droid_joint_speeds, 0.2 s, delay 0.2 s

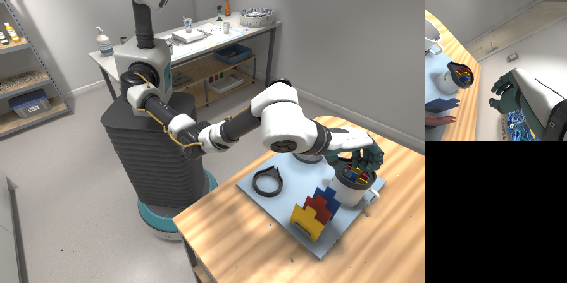R joints 80 36 64 49 -83 -52, 692 -490 252, 52 -14 -84, 74 58 35, 14, tips 15 33 124, 21 61 126, 4 61 125, -12 62 122, -28 64 109. Torso joints 226. Base. Camera 462 -854 647, -16 72 -68, 99 16 -6

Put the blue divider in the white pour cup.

[0.11, -0.14, -0.14, -0.18, -0.27, -0.32, 0.85, 0.000, 0.000, 0.000, 0.000, 0.000, 0.000, 0.000, 0.000, 0.000, 0.000, 0.000, 0.000, 0.000, 0.000, 0.000, 0.000, 0.000, 0.000, 0.00]
